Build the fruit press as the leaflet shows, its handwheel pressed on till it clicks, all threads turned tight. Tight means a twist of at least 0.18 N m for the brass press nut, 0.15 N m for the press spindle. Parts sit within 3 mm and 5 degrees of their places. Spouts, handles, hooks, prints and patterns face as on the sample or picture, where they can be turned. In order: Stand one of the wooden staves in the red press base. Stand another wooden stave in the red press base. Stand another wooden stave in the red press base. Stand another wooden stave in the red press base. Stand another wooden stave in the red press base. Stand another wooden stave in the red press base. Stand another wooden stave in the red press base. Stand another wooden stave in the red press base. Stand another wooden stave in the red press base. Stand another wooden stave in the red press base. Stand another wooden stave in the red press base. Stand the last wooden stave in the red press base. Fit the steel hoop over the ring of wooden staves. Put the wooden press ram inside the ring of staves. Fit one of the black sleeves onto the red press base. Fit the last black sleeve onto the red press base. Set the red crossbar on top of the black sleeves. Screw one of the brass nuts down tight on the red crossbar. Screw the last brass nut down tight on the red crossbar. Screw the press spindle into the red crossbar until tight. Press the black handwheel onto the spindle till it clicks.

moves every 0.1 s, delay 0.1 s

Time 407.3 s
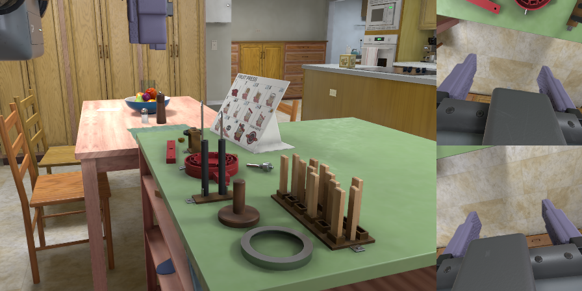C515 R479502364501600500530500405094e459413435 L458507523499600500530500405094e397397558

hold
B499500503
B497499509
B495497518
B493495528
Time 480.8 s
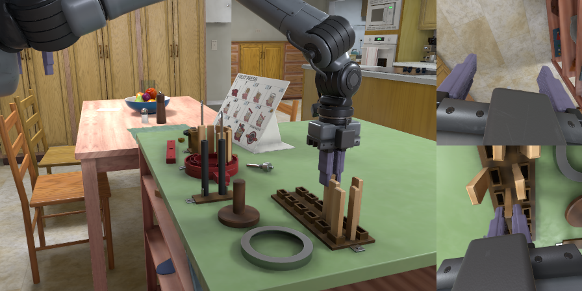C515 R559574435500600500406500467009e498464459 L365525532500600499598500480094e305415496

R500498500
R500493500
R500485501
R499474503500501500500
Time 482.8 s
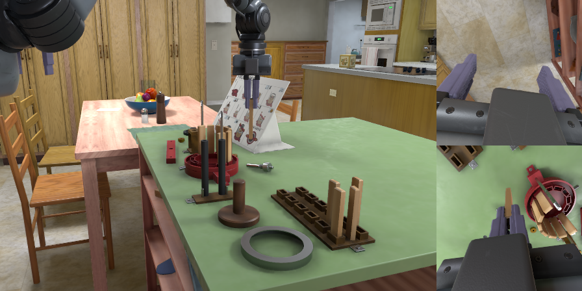C515 R520543493500600500401500514008e453432486 L365525532500600499598500480094e305415496

R464490536500510501500e474489499
R463490535500510501500e475489497
R463490534500510500500e473492500
R461492534500510500500e469499507
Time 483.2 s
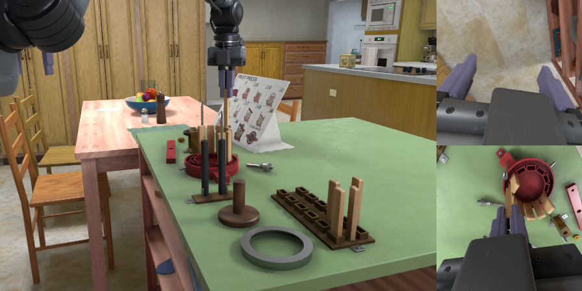C515 R504538510500600500404500529008e441428487 L365525532500600499598500480094e305415496

R461496532500509500500e470502508
R464505528500508500500e473508512
R470515523501507500500e480512514
R482529514501505500500
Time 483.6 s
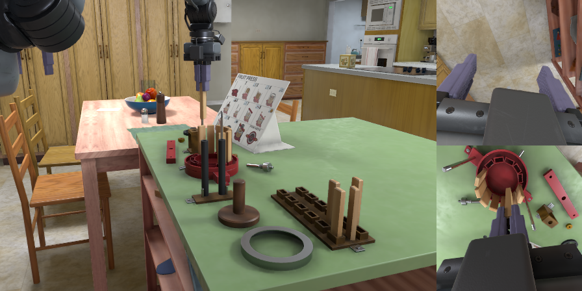C515 R488537523500600499409501542008e428429490 L365525532500600499598500480094e305415496

R493540506
R498545501
R499543500500500500500e504530523
R500532500e501526518
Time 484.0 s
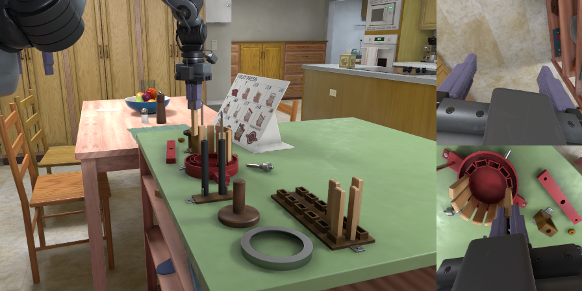C515 R483553527500600500411500546008e427437498 L365525532500600499598500480094e305415496

R501520500
R501509500
hold
hold
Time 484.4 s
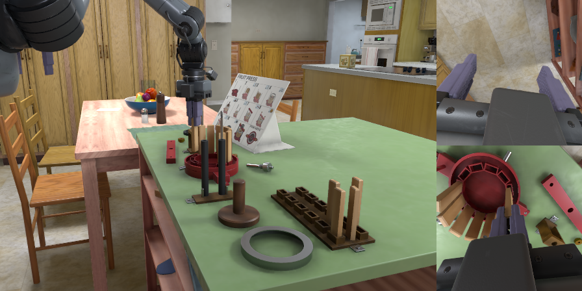C515 R483563527500600500411500546008e428445503 L365525532500600499598500480094e305415496

hold
R500504500
R500509500
R500512500
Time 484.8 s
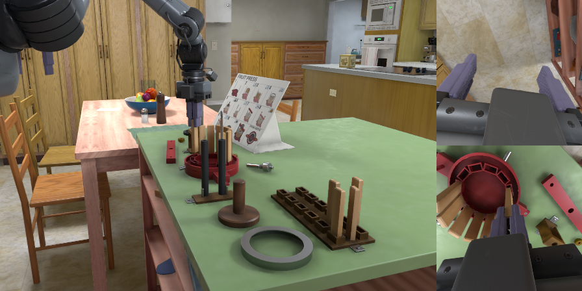C515 R483564527500600500411500546008e428446504 L365525532500600499598500480094e305415496

R500513500
R500512500
R500509501e500511506
R500505500
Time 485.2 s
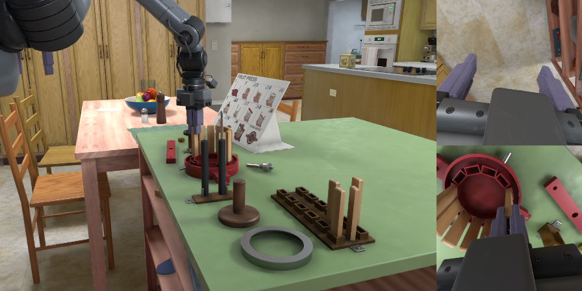C515 R483569527500600500411500546008e429449506 L364525532500600499598500480094e305415496

R500502500
hold
hold
R500500500500500500510
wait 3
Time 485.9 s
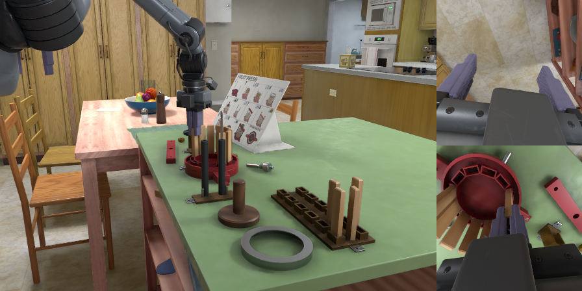C515 R483570527500600500411500546008e428451507 L364525532500600499598500480094e305415496

hold
hold
R500497500
R500490500
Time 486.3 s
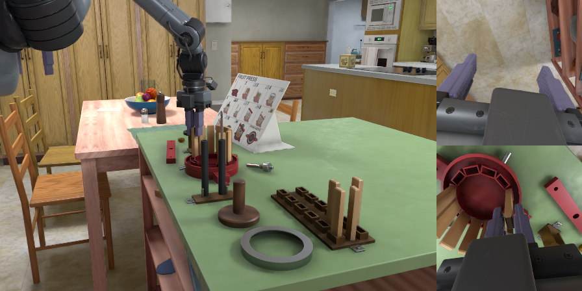C515 R483570527500600500411500546018e428451507 L365525532500600499598500480094e305415496

R501480500500499500509
R503470499
R512468493500498500500
R524473486500495501500
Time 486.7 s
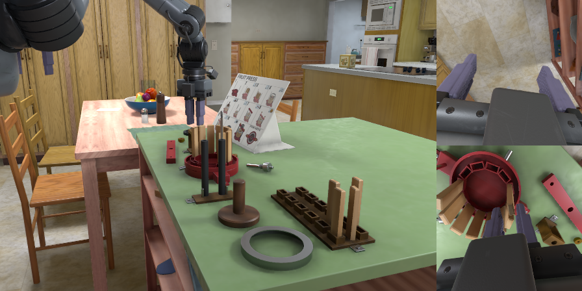C515 R484560527500600500411500545027e427446504 L364525532500600499598500480094e305415496

R534481479500493501500
R540489474500492500500
R541496471500491500500e530501496
R541500470500490500500e533503495
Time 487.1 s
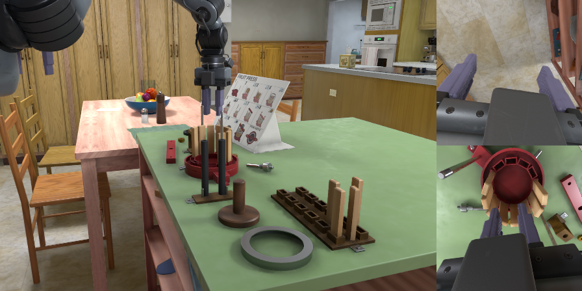C515 R499553517500600500406500535027e434443501 L365525532500600499598500480094e305415496

R540501468500490500500
R539501466500491500500
R538500465500491500500
R536500464500490500500
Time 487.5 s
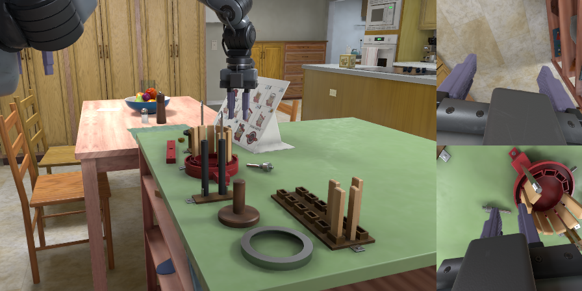C515 R516553503500600500402500521027e449445499 L364525532500600499598500480094e305415496

R534501463500490500500
R533501461500490499500
R531501459500490499500e529506485
R529501459500491500500
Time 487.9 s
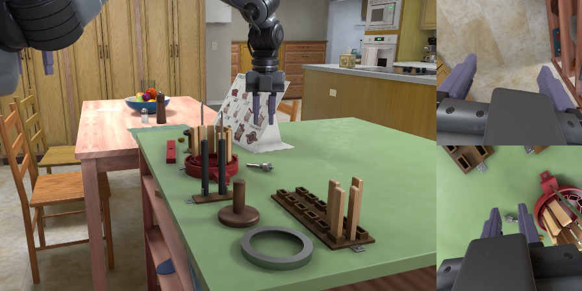C515 R531553486500600500400500505027e462449494 L365525532500600499598500480094e305415496

R528501458500491500500
R527501456500490500500
R524501455500490500500
R522502454500490500500
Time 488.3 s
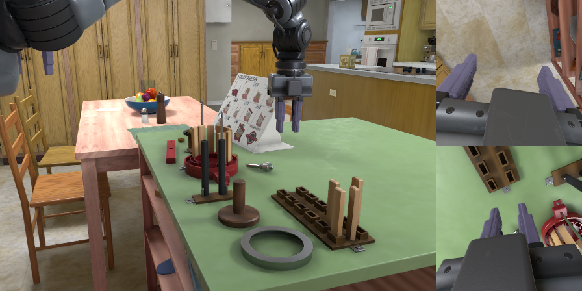C515 R543554467500600500400500491027e475452486 L364525532500600499598500480094e305415496

R521503454500490500500
R519504453500491500500
R517506452500491500500e523509473
R515508452500491500500
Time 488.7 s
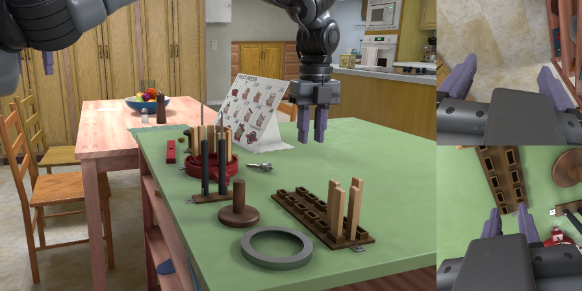C515 R552555446500600500403500476027e487457476 L365525532500600499598500480094e305415496

R513511454500492500500
R511514457500492499500
R508515468500494499500
R504514482500497500500
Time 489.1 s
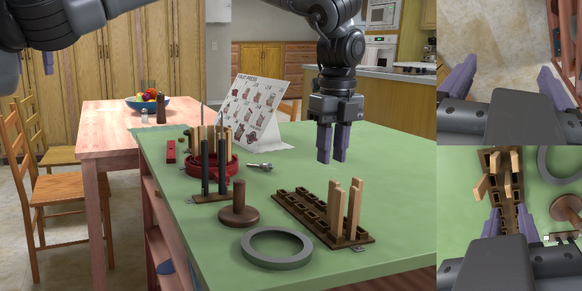C515 R557560426500600500407500464027e496463463 L365525532500600499598500480094e305415496

R502510493
R501505498
hold
hold
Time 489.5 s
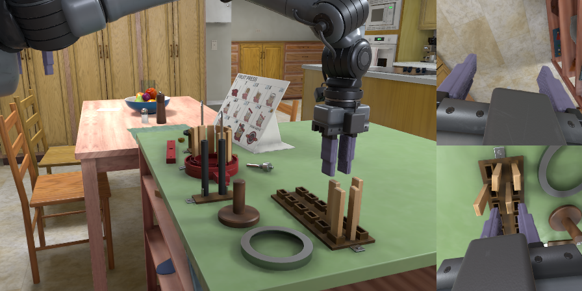C515 R558564423500600500407500463027e499466460 L365525532500600499598500480094e305415496

hold
R500504501500501500500
R500510501500502500500
R500517500500502500500
R500521499
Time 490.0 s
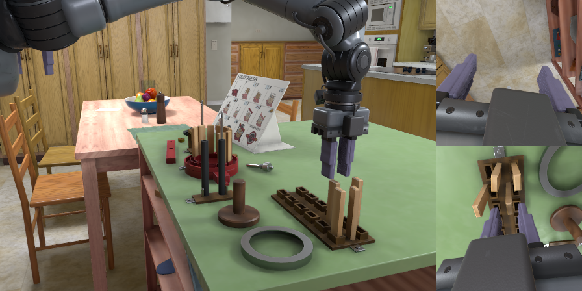C515 R558566424500600500407500464027e499467460 L365525532500600499598500480094e305415496

R500518500500501500500
R500512500
R500506500
hold
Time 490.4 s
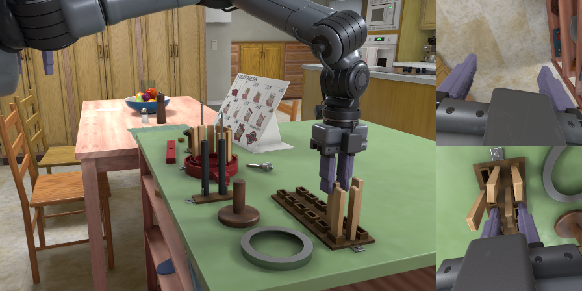C515 R558573423500600500406500466027e501471459 L364525532500600499598500480094e305415496

hold
R500500500500500500473
hold
hold
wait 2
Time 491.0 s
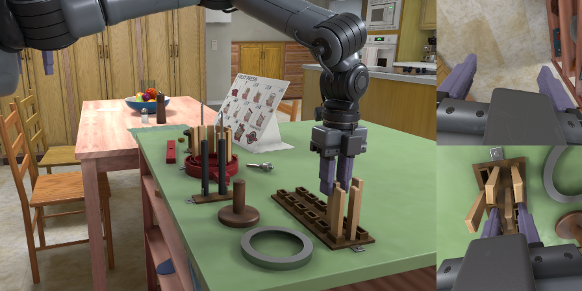C515 R558574423500600500406500465026e501471459 L365525532500600499598500480094e305415496

hold
R500498500
R500493500
R499485501
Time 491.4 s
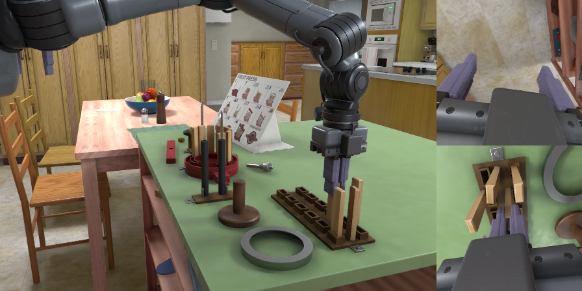C515 R558574423500600500406500465008e501471459 L365525532500600499598500480094e305415496

R496472504
R491461507499501500500e487475514
R483457514
R475460520500502500500
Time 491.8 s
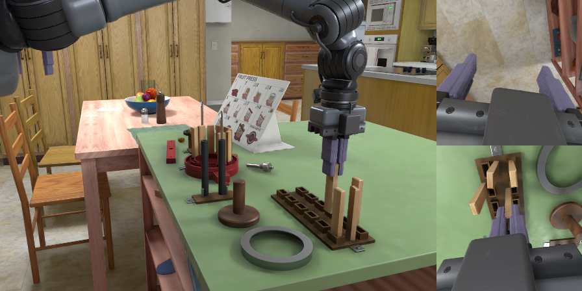C515 R556562425500600500406500466008e497464462 L365525532500600499598500480094e305415496

R469466525500503501500
R466471529500503501500
R464477532500503501500
R463481534500504501500
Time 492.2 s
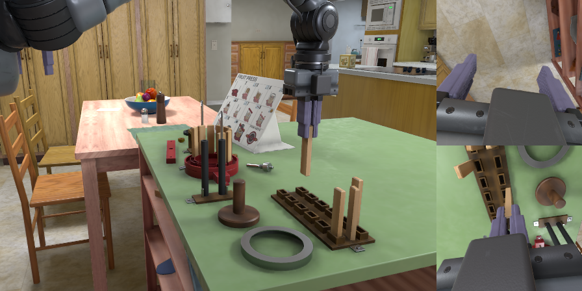C515 R544546436501600500405500469008e485454476 L365525532500600499598500480094e305415496

R463485536500504501500
R463487537500504500500e457487527
R463490538500504500500
R464491539500504501500
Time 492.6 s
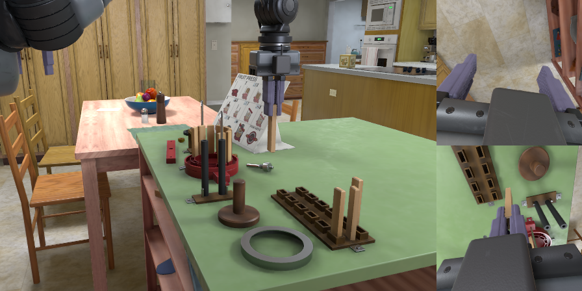C515 R528539451501600500403501475008e467448490 L365525532500600499598500480094e305415496

R466492540500504501500
R467493541500503500500
R467494542500503500500
R468493542500504501500e456488504
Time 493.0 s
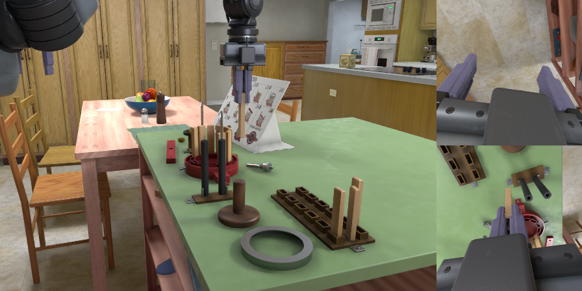C515 R512535469501600500402501481008e447445499 L365525532500600499598500480094e305415496

R470493543500504501500e458482496
R471493544500504500500e460488497
R471494544500504500500
R473496545500504500500
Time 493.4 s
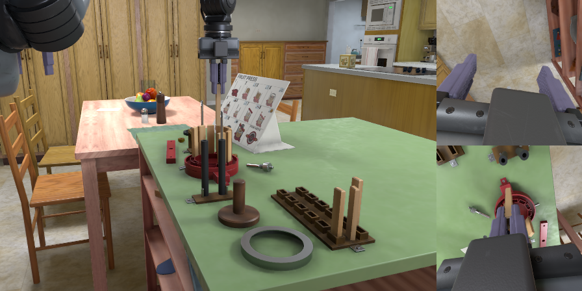C515 R499533488500600500401500487008e428441500 L365525532500600499598500480094e305415496

R474499546501503500500e474496496
R475504546501503500500e480493494
R478513543500503500500e486501500
R481523538500503500500e491511507
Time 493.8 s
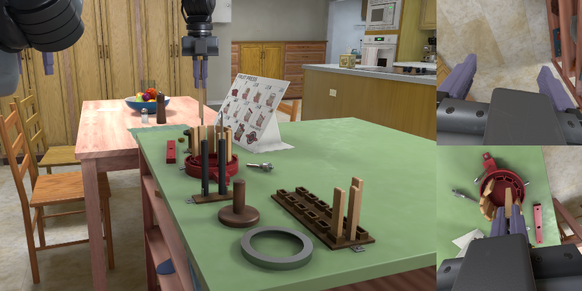C515 R487532508500600500400500492008e416439499 L365525532500600499598500480094e305415496

R487536525e497518512
R493544514501501500500
R498548505
R500545501
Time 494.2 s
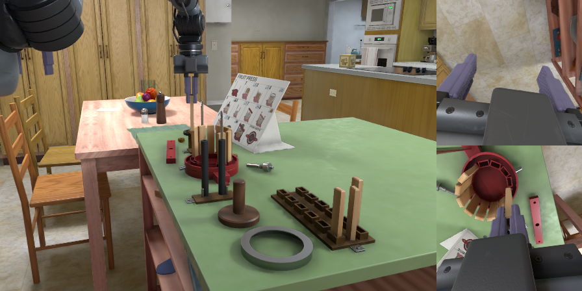C515 R481547520500600500400500495008e415447504 L364525532500600499598500480094e305415496

R500534500
R500520500
R500509500
hold
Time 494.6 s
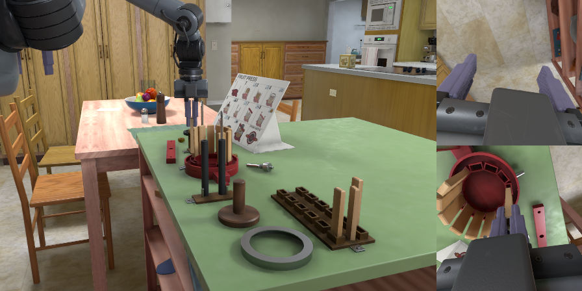C515 R481562520500600500400500495008e417455509 L364525532500600499598500480094e305415496

hold
R500500499
R500501499
R500504500
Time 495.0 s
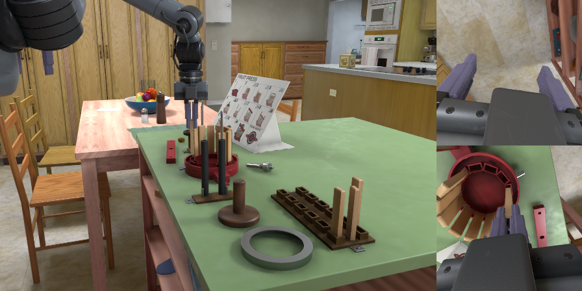C515 R481563520500600500400500495008e417456509 L365525532500600499598500480094e305415496

R501508500
R501512500
R500513500
R500512500e503504502
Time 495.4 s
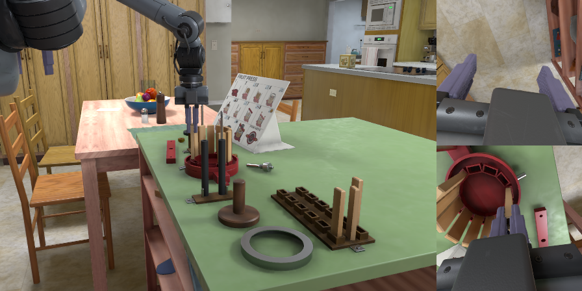C515 R481567520500600500400500495008e418458510 L365525532500600499598500480094e305415496

R500509500
R500505500
hold
hold
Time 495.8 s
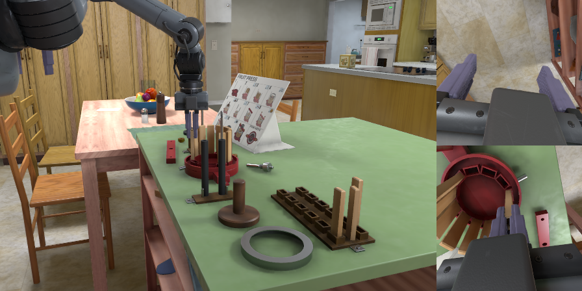C515 R481570520500600500400500495008e419460511 L365525532500600499598500480094e305415496

R500500500500500500510
hold
hold
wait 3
R500499500
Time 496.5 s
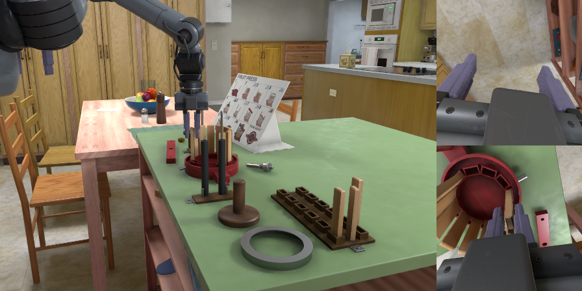C515 R481570520500600500400500495018e419460511 L365525532500600499598500480094e305415496

R500494500
R501486500500500500509
R504474499
R509465496
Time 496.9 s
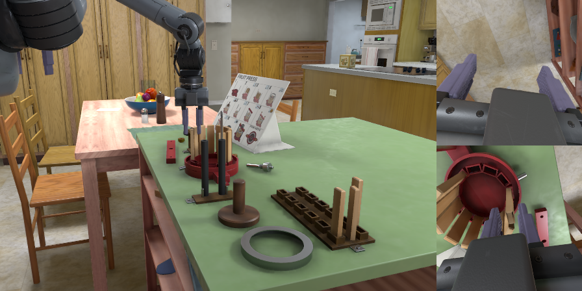C515 R482566520500600500400500495027e419458510 L364525532500600499598500480094e305415496

R522465491500499500500
R533471486500498500500
R541480481500497500500e533489494
R543487478500497500500e538494494
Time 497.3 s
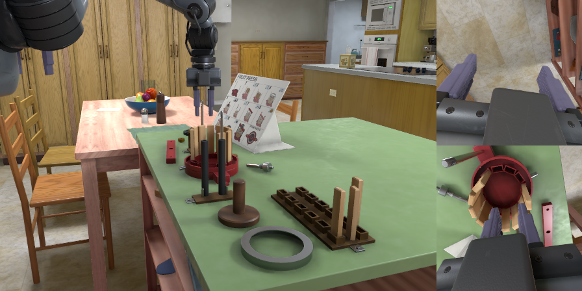C515 R493552515500600500400500493027e423451507 L365525532500600499598500480094e305415496

R544494476500497500500e540499494
R544498474499497500500
R544500472500497500500
R542502471500497500500
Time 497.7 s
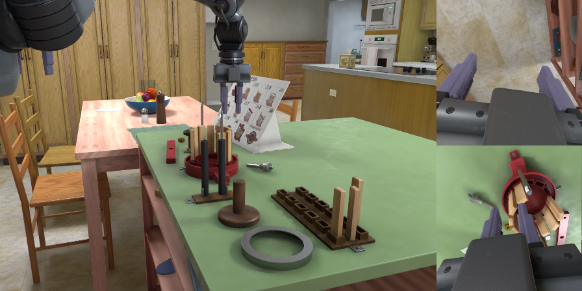C515 R512549504500600500401500488027e441450504 L364525532500600499598500480094e305415496

R541503470500497500500
R540503468500496500500
R538502466500496499500
R537502465500497499500e536505481
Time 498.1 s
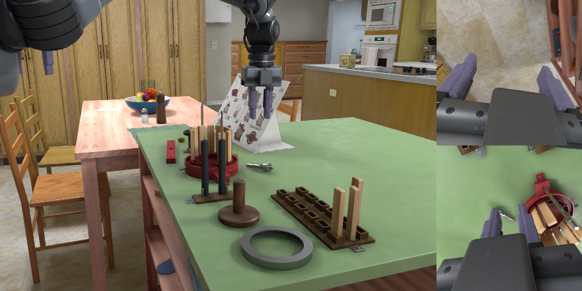C515 R530550490500600500401499483027e459453499 L365525532500600499598500480094e305415496

R535503464500497500500e535504478
R534502462500497500500
R532503461500497500500
R531503460500497500500
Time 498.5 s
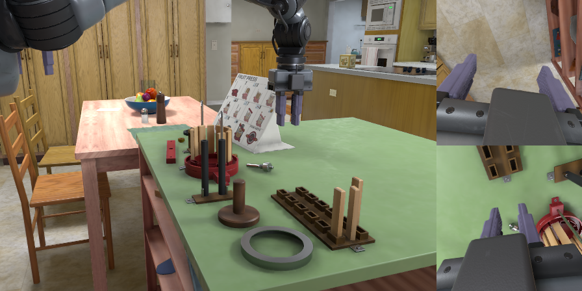C515 R545551474500600500402499478027e474456490 L365525532500600499598500480094e305415496

R529504459500497500500
R528504458500497499500
R526506456500496499500
R524507455500497500500
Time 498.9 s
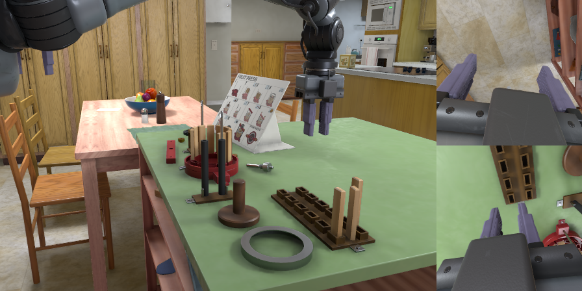C515 R558553456500600500404500473027e488460477 L365525532500600499598500480094e305415496

R522509455500497500500
R521510455500497500500
R518514459501497499500
R514517464500498499500
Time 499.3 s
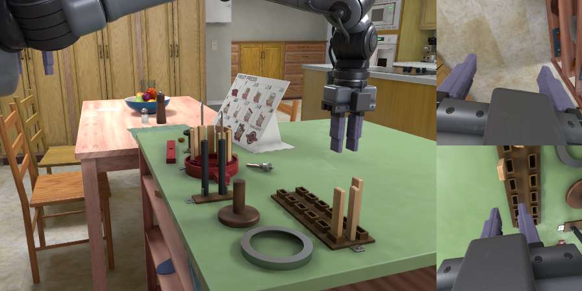C515 R567557436499600500405499469027e498466461 L365525532500600499598500480094e305415496

R509516476
R505513489500499500500
R502507497
hold
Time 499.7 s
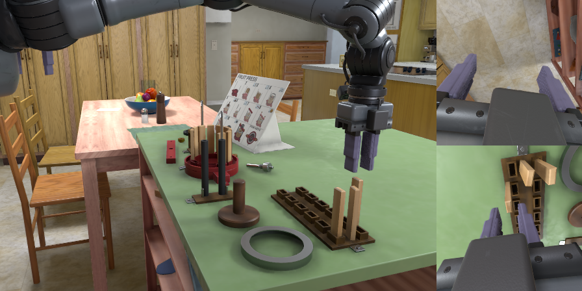C515 R570564427500600500406500467027e503472452 L364525532500600499598500480094e305415496

hold
R500504500500502500500
R500510500500503500500
R500517500
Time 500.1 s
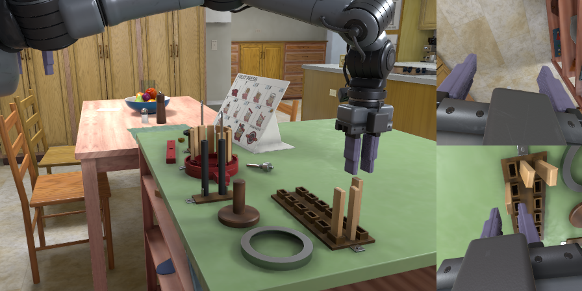C515 R570565427500600500405500469027e503472451 L365525532500600499598500480094e305415496

R500522501500501500500
R500519501
R500512500
R500506500
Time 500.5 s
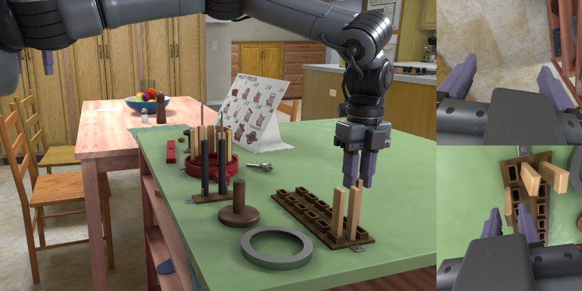C515 R570573427500600500405500470027e504476451 L364525532500600499598500480094e305415496

hold
hold
R500499500500500500473
hold
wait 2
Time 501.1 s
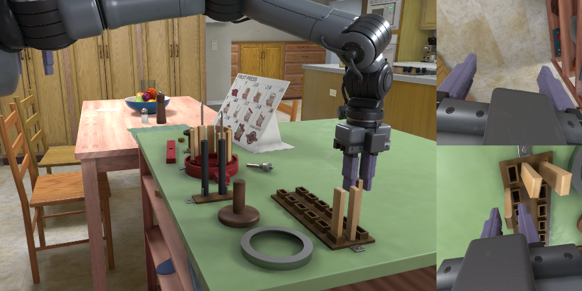C515 R570574427500600500405500470027e504477451 L365525532500600499598500480094e305415496

hold
hold
R500499500
R500494500
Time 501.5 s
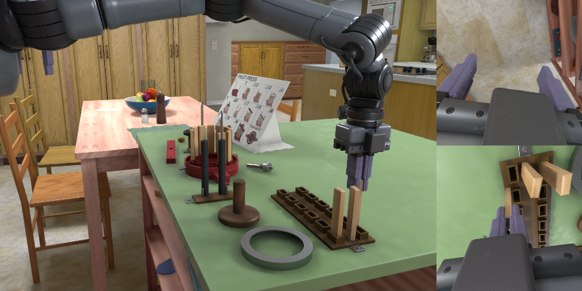C515 R570574427500600500405500470008e504477451 L365525532500600499598500480094e305415496

R499486500
R494475503e494481509
R488467507500499500500
R477468515500498500500
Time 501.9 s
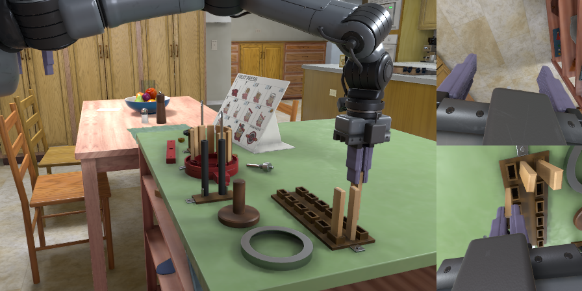C515 R569568427500600500405500470008e503473452 L365525532500600499598500480094e305415496

R466474521500498500500
R460480526500497501500
R458485529500497501500
R458489530499497501500e467482539
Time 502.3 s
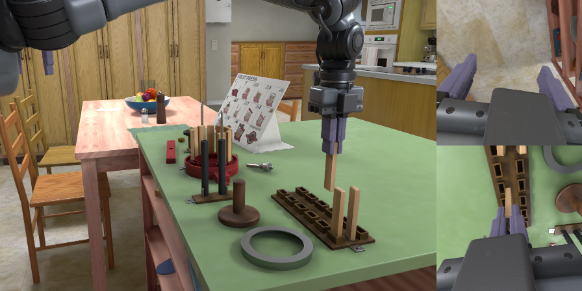C515 R556556436501600500406501467008e494464470 L364525532500600499598500480094e305415496

R458490531499497501500e464477533
R459489532500497501500e462481531
R460490533500497501500e461488531
R461490534500496501500e460491529
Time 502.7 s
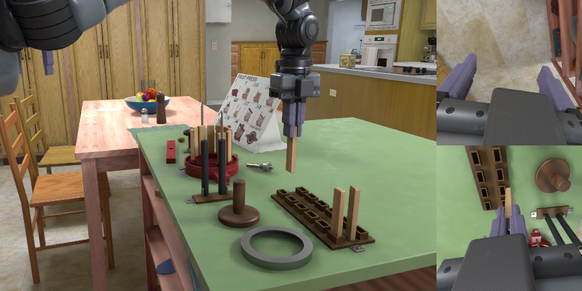C515 R538550450501600500407500463008e478455486 L365525532500600499598500480094e305415496

R462489535500496501500e458491526
R462489535500497500500
R463489535500497500500
R464490536500497501500
